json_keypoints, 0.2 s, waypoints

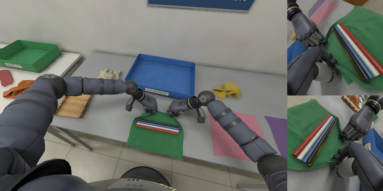R 481 -109 19, 4 -1 -100, 4 100 -1, 0, tips 15 44 122, 21 56 125, 4 55 124, -13 53 122, -27 55 109. L 479 40 16, 4 0 -100, 4 100 0, 0, tips 15 -44 122, 20 -56 125, 4 -55 124, -13 -53 122, -28 -55 109. Base. Head 10 52. Camera 125 13 641, 60 11 -79, 17 -98 0
{"right": {"points": [476.9, -108.6, 138.8, 481.0, -119.5, 19.0, 481.9, -99.5, 18.8], "thumb": [14.8, 44.5, 122.0], "index": [20.6, 56.0, 124.9], "middle": [4.2, 55.5, 123.8], "ring": [-12.5, 53.2, 121.6], "little": [-27.2, 55.2, 109.1]}, "left": {"points": [474.9, 40.0, 135.9, 479.6, 50.1, 16.0, 478.7, 30.1, 15.9], "thumb": [14.6, -44.4, 122.0], "index": [20.4, -56.2, 124.8], "middle": [4.3, -55.2, 123.7], "ring": [-12.6, -53.0, 121.6], "little": [-27.7, -55.0, 109.2]}, "base": [0.0, 0.0, 0.000], "head": [0.175, 0.909]}

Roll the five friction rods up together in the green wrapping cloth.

{"right": {"points": [462.9, -109.4, 147.0, 476.6, -120.7, 27.9, 477.3, -100.5, 27.8], "thumb": [16.8, 54.5, 117.9], "index": [20.7, 48.1, 121.8], "middle": [4.2, 53.5, 122.8], "ring": [-12.5, 53.3, 121.6], "little": [-27.1, 55.1, 109.1]}, "left": {"points": [460.5, 41.2, 143.1, 474.8, 50.9, 23.9, 473.9, 30.9, 23.9], "thumb": [16.6, -54.0, 118.1], "index": [20.0, -48.9, 122.2], "middle": [4.3, -54.5, 123.3], "ring": [-12.6, -53.2, 121.6], "little": [-27.6, -54.9, 109.2]}, "base": [0.1, 0.0, 0.000], "head": [0.177, 0.909]}
